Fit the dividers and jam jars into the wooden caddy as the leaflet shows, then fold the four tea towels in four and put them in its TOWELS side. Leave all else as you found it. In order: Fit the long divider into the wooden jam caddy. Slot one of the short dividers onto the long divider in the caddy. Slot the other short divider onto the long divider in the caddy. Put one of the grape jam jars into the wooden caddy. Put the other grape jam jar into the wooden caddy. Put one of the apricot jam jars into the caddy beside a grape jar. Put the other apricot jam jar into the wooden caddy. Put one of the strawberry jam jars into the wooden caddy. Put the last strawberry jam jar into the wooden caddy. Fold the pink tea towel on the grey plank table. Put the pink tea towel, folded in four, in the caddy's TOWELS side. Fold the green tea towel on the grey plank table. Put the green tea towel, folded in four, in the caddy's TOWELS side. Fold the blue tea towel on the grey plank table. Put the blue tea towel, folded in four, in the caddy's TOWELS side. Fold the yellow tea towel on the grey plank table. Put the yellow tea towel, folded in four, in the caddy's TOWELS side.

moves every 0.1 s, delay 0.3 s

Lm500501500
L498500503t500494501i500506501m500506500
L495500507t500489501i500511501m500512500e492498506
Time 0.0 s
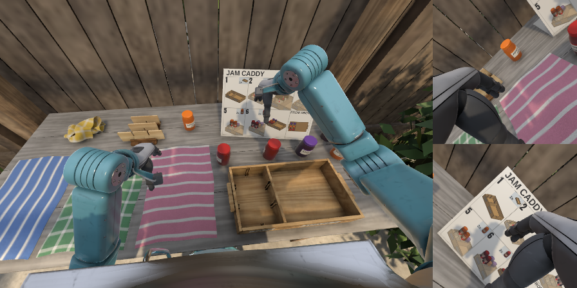C553 R540592355500600500492500600096t515488623i521606624m504606625e589582289 L452610305500600500508500400096t515512623i521394624m504394625e432613236

L492501513t500489501i500512501m500512500e484496510
L488502518t500487500i500512500m500512500e478494514
L484502524t500488500i500511500m500512500e474491516
L482501528t500488500i500511500m500512500e478491517
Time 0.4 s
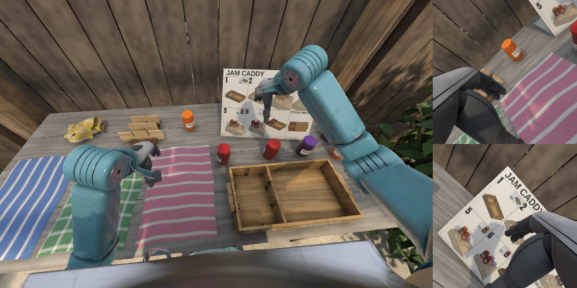C553 R540592355500600500492500600096t515488623i521606624m504606625e589582289 L451610307500600500508500400087t515504624i521403626m504402625e431613237

L480501530t500487500i500511500m500512500
L480502530t500489500i500512500m500512500
L480502531t500490500i500512500m500512500
L480502531t500491500i500506500m500505500
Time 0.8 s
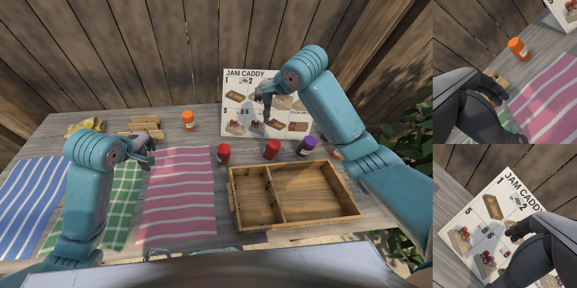C553 R540592355500600500492500600096t515488623i521606624m504606625e589582289 L444611317500600500508500400059t515490624i521417626m504417625e421610243

L480502530t500498500i500505500m500505500
L480502530t500497500
L480502530t500498499i500503499m500502499
L480502530t501487498i500509498m500504499
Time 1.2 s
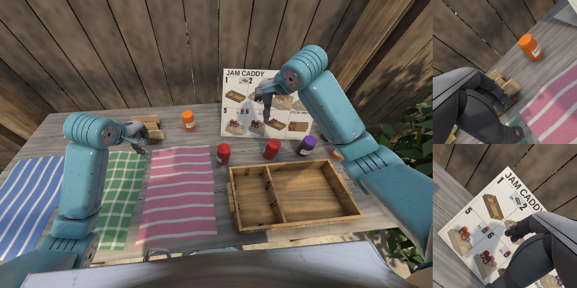C553 R540592355500600500492500600096t515488623i521606624m504606625e589582289 L436612330500600499508499400035t515478625i521428626m504428625e418607250

L480502530t500498500i500502500m500501500
L481502530t500492498i500505499m500503499
L481503530t499505501i500495501m500499501
L481505529
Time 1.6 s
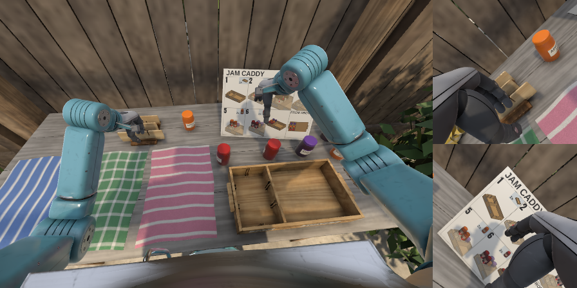C553 R540592355500600500492500600096t515488623i521606624m504606625e589582289 L427613343500600499508499400024t516472623i521435624m504432625e416602258

L482509526m500498501
L484514524
L487517520
L490518516
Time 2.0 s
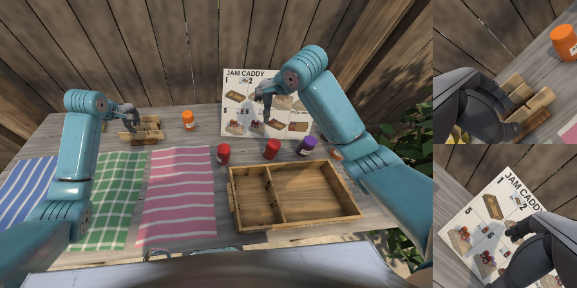C553 R540592355500600500492500600096t515488623i521606624m504606625e589582289 L419615355500600499508499400028t515474624i521432625m504431625e414597265

L493516511
L495512508
L498508504
hold
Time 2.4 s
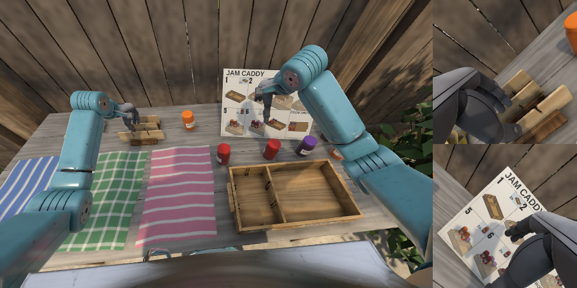C553 R540592355500600500492500600096t515488623i521606624m504606625e589582289 L414622363500600499508499400030t515476624i521431625m504431625e414594270

L500501500
hold
hold
L500503500t500496500i500503500m500504500
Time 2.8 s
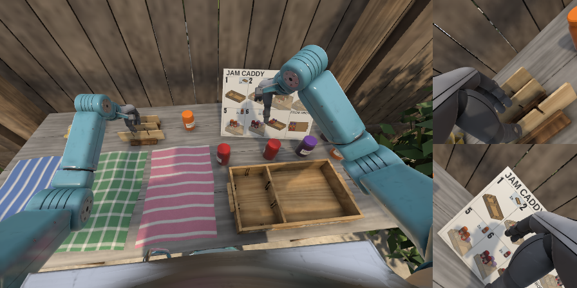C553 R540592355500600500492500600096t515488623i521606624m504606625e589582289 L413624365500600500508500400030t515476624i521431625m504431625e415593271

L500508500t500494500i500505500m500505500
L500514500i500505500m500505500
L500517500t501496499i500502499m500502499
L500518500t501487496i500508497m500504498
L500518500t500498500i500502500m500501500
L500514500t501492498i500506499m500504499
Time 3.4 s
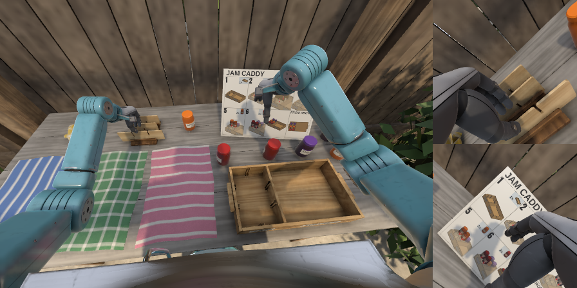C553 R540592355500600500492500600096t515488623i521606624m504606625e589582289 L413627365500600500508500400021t515471624i521435625m504435626e415594270

L500510500t501488496i499509498m500505499
Lt500505501i500497501m500499501
hold
Lt499513503i501493502
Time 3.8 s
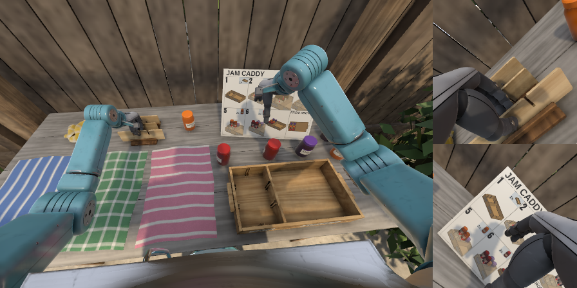C553 R540592355500600500492500600096t515488623i521606624m504606625e589582289 L413634365500600500508500400011t515465623i521439624m504438625e416595269

Lt499506502
Lt500502501i500499500
Lt500494500i500505500m500506500
Lt500493500
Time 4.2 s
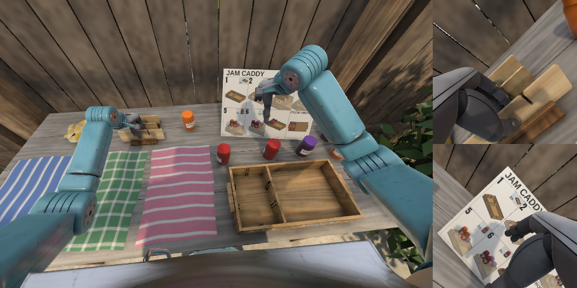C553 R540592355500600500492500600096t515488623i521606624m504606625e589582289 L413635365500600500508500400016t515468624i521437625m504437625e416595269

Lt500493500i500505500m500506500
Lt500495500i500506500m500506500
Lt500495500i500506500m500506500
Lt500495500i500506500m500506500
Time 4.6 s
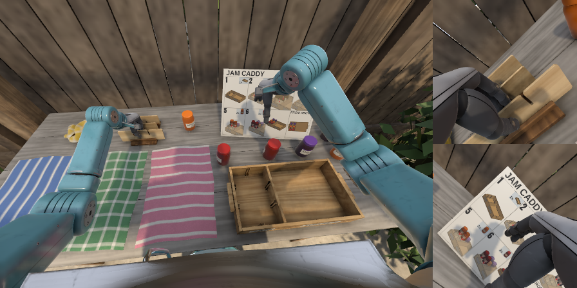C553 R540592355500600500492500600096t515488623i521606624m504606625e589582289 L413635365500600500508500400010t515466625i521440626m504442626e416595269

Lt500498499m500502499
Lt501487495i499508497m500505497
L500501500t503474488i498515492m501508494
Lt504467483i498520489m501511493
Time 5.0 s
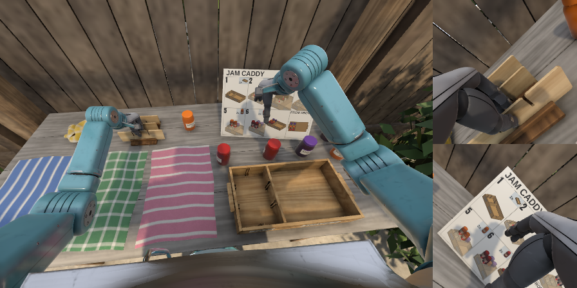C553 R540592355500600500492500600096t515488623i521606624m504606625e589582289 L413635365500600500508500400001t515462625i521446626m504446627e416595269

hold
Lm500512494
hold
hold
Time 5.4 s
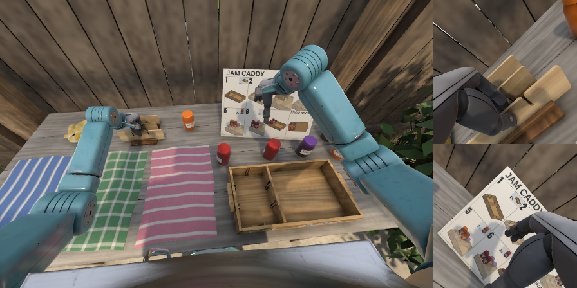C553 R540592355500600500492500600096t515488623i521606624m504606625e589582289 L413636365500600500508500400000t515460624i520447625m505447625e416595269

L500493500
L500486500
L501476499
L503470498500501500500
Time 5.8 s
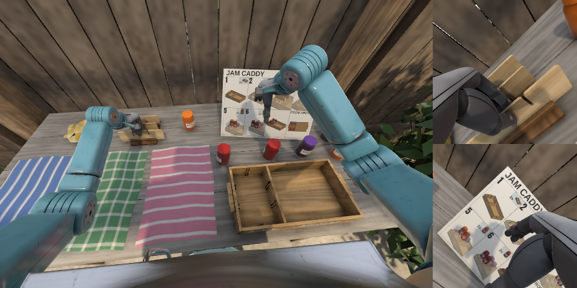C553 R540592355500600500492500600096t515488623i521606624m504606625e589582289 L413635365500600500508500400000t515460624i521447625m504447625e416595269

L507463494501503500500
L511461489502505500500
L516464485502507500500
L521470482502509499500
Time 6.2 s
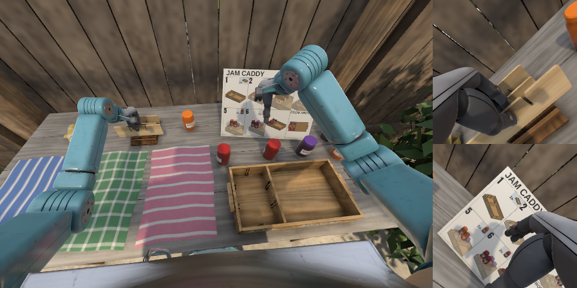C553 R540592355500600500492500600096t515488623i521606624m504606625e589582289 L414625364500600500507500400000t515460624i521447625m504447625e415594270

L528481480501512499500
L533491477501513499500
L537498475501515499500
L538499474501515499500
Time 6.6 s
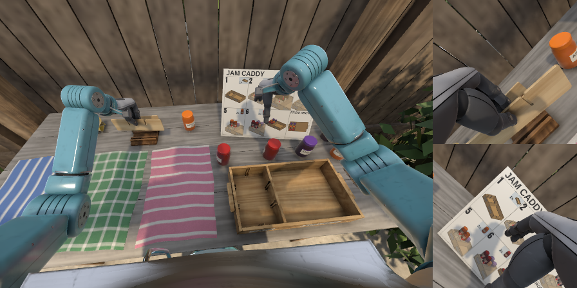C553 R540592355500600500492500600096t515488623i521606624m504606625e589582289 L422611358500600504496504400000t515460624i521447625m504447625e413595268

L538499475501515499500
L538500475501515499500
L538500475500516499500
L538499474500516500500
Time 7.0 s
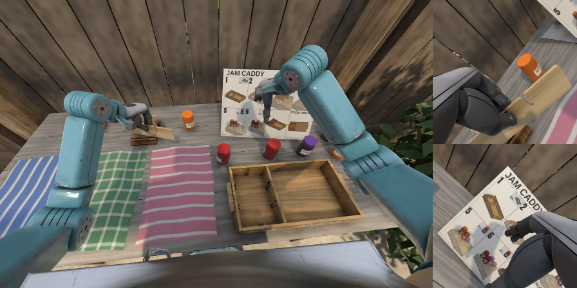C553 R540592355500600500492500600096t515488623i521606624m504606625e589582289 L437610347502600505475506403000t515460624i521447625m504447625e414599263

L537499475501515499500
L537499475501515499500
L537500474501515499500
L538499474501515499500
